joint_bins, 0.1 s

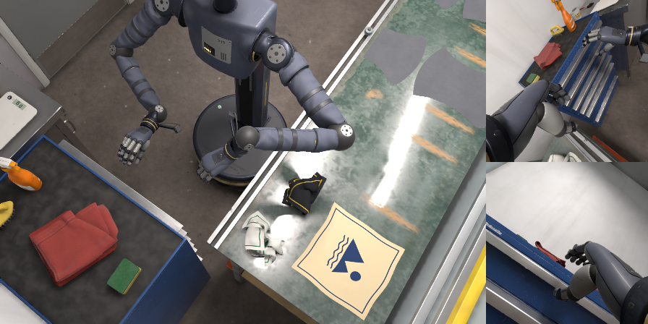R joints 34 35 -73 106 -67 -59 103, 582 -73 153, 91 14 -39, 38 11 92, 69, tips 15 5 124, 21 88 125, 4 89 125, -13 89 122, -27 88 110. L joints 57 68 -48 125 77 -66 16, 473 217 246, 5 -5 -100, -79 61 -7, 46, tips 14 -17 125, 21 -77 125, 4 -77 125, -12 -78 121, -27 -80 109. Torso joints 710. Base. Camera 852 605 1581, -31 -22 -92, -54 84 -2

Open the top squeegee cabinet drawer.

126 122 126 116 112 119 139 187 128 127 128 128 129 128 128 128 128 128 129 128 128 128 128 128 129 128 130 124 126 136 121 128 128 128 128 128 128 128 128 128 128 128 128 128 128 128 129 128 128 128
